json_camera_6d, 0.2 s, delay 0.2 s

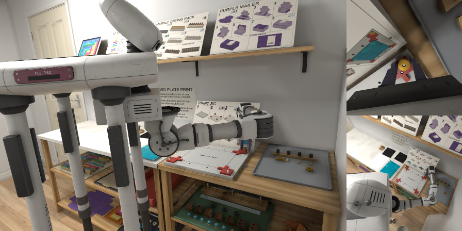R 403 183 1205, 7 97 23, 55 15 -82, 38. Base. Camera 1326, -7 -97 -23
{"arm": {"position": [0.403, 0.183, 1.205], "rotation": [0.829, -0.189, 0.527, 0.555, 0.151, -0.818], "gripper": 0.038}, "base": [0.000, 0.000, 0.000]}

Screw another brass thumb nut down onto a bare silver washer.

{"arm": {"position": [0.403, 0.183, 1.205], "rotation": [0.566, -0.231, 0.791, 0.821, 0.072, -0.567], "gripper": 0.018}, "base": [0.000, 0.000, 0.000]}
